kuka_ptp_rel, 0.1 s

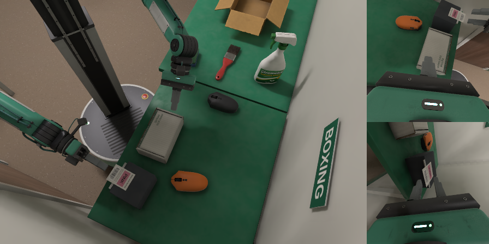R joints -8 22 -34 88 18 2 86, 485 -107 95, 80 50 -33, 28 18 94, 32. L joints -21 9 1 110 43 -57 129, 423 201 142, 51 -49 -71, -68 -73 1, 0. Torso joints 931. Base. Camera 792 39 874, -37 20 -91, 49 87 -1

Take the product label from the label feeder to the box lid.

R: PTP_REL {A1 0.97, A2 -0.67, A3 -0.35, A4 -1.14, A5 0.03, A6 0.04, A7 -0.09}
L: PTP_REL {A1 -0.07, A2 0.00, A3 0.01, A4 0.07, A5 0.01, A6 0.02, A7 -0.01}
